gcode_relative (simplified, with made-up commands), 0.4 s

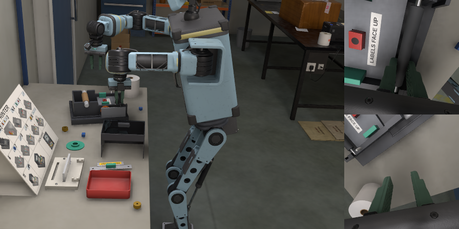R 506 -219 200, 0 0 -100, 99 -17 0, 32. L 375 -58 78, 0 0 -100, -98 -20 0, 17. Base. Camera 283 1873 959, -9 -89 -44, -100 6 7

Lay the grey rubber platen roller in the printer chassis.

T2 G91 G1 X0.1 Y0.1 Z-0.7 A-0.2 B0.2 C0.0 S33.8
